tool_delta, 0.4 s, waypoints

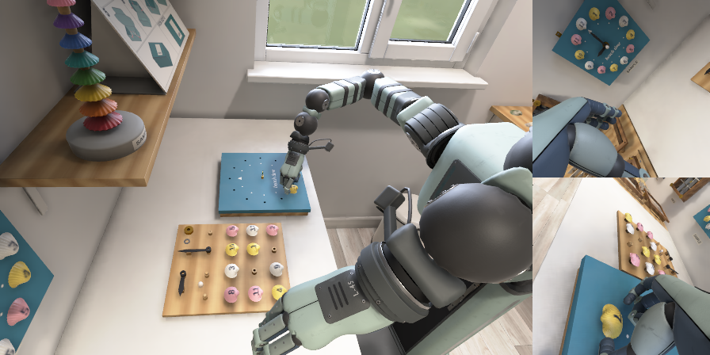R 123 632 654, 6 100 -3, -47 0 -88, 31, tips 13 8 91, 13 68 91, 5 37 62, -8 34 55. L 65 338 125, 0 100 0, 98 0 19, 81, tips 13 10 103, 18 -89 104, 3 -89 105, -11 -90 102. Base. Camera 672, 4 67 74, 100 -7 0

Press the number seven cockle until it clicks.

R502517490500500500498t500502499i500500500m500500499r500500500 L500500500500500500500 B500500500
